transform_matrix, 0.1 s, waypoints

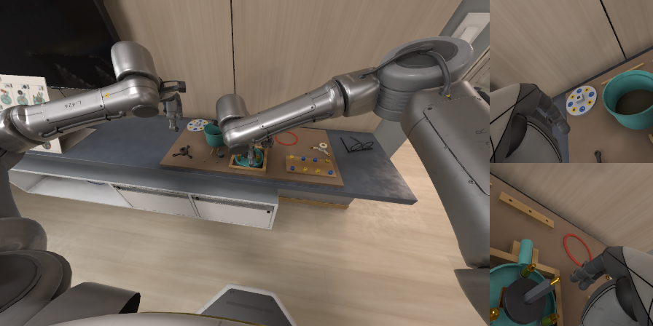R 593 29 75, -5 -17 -98, 87 -49 4, 104, tips 9 -10 133, 26 112 135, 7 110 135, -11 44 71. L 595 319 169, 0 0 -100, -97 -26 0, 36, tips 13 -14 126, 16 -87 128, 7 -47 80, -11 -43 71. Base. Head 9 45. Camera 135 15 481, 69 11 -71, 15 -99 0
right matrix: 0.490 0.870 -0.054 0.593 0.854 -0.492 -0.170 0.029 -0.175 0.037 -0.984 0.075; gripper: 0.104; thumb: 0.009 -0.010 0.133; index: 0.026 0.112 0.135; middle: 0.007 0.110 0.135; ring: -0.011 0.044 0.071
left matrix: 0.255 -0.967 -0.001 0.595 -0.967 -0.255 0.003 0.319 -0.004 0.000 -1.000 0.169; gripper: 0.036; thumb: 0.013 -0.014 0.126; index: 0.016 -0.087 0.128; middle: 0.007 -0.047 0.080; ring: -0.011 -0.043 0.071
base: 0.000 0.000 0.000
head: 0.154 0.789

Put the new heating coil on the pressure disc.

right matrix: 0.483 0.874 -0.059 0.606 0.859 -0.486 -0.159 0.003 -0.168 0.026 -0.986 0.075; gripper: 0.088; thumb: 0.011 0.001 0.133; index: 0.025 0.104 0.135; middle: 0.007 0.101 0.135
left matrix: 0.255 -0.967 0.000 0.595 -0.967 -0.255 -0.005 0.319 0.005 0.002 -1.000 0.170; gripper: 0.037; thumb: 0.013 -0.015 0.126; ring: -0.011 -0.043 0.072
head: 0.157 0.788
